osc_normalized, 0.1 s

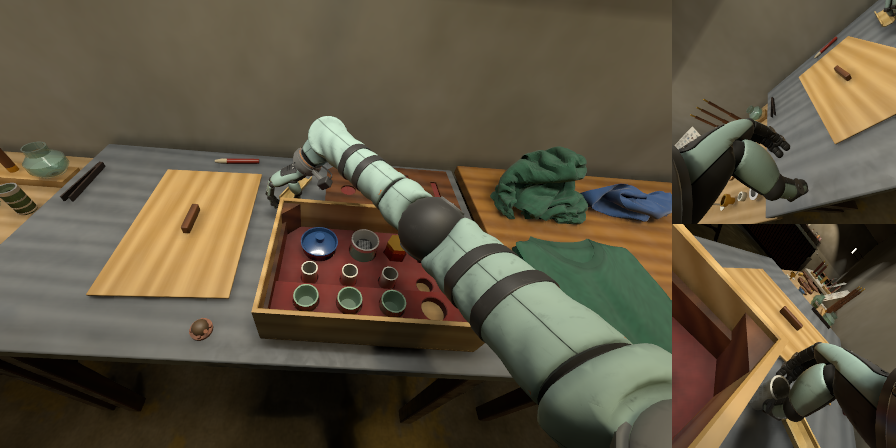R 694 -102 51, 0 0 -100, 35 94 0, 29, tips 13 17 105, 18 60 106, 3 57 106. L 517 360 172, -1 -1 -100, -100 -1 1, 42, tips 12 -12 105, 18 -67 105, 3 -67 105. Base. Head -19 35. Camera 193 -27 524, 63 -27 -73, -32 -95 7

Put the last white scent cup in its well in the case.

[0.000, 0.000, 0.000, 0.000, 0.000, 0.000, 0.72, 0.003, 0.027, -0.009, 0.000, -0.015, -0.006, 0.000, -0.009, 0.000, 0.000, 0.000, 0.000, 0.000, 0.000, 0.000, -0.04, 0.000, 0.000, 0.000, 0.000, 0.000, 0.000, 0.000, 0.000, 0.000, 0.000, 0.000, 0.000, 0.000, 0.000]
